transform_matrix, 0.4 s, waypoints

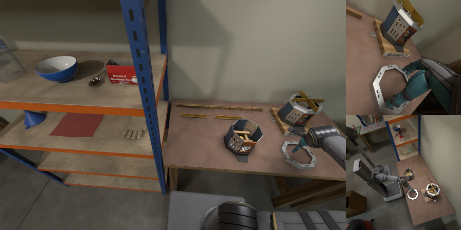R 408 -407 79, 1 1 -100, 57 -82 0, 76, tips 13 -5 105, 18 84 105, 3 84 106. Base. Camera 18 164 668, 68 6 -73, 9 -100 0
matrix: 0.822 0.570 0.006 0.408 0.570 -0.822 0.005 -0.407 0.008 -0.001 -1.000 0.079; gripper: 0.076; thumb: 0.013 -0.005 0.105; index: 0.018 0.084 0.105; middle: 0.003 0.084 0.106
base: 0.000 0.000 0.000

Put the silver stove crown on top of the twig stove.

matrix: 0.879 0.476 -0.004 0.411 0.476 -0.879 -0.002 -0.442 -0.004 0.000 -1.000 0.057; gripper: 0.075; middle: 0.003 0.084 0.105
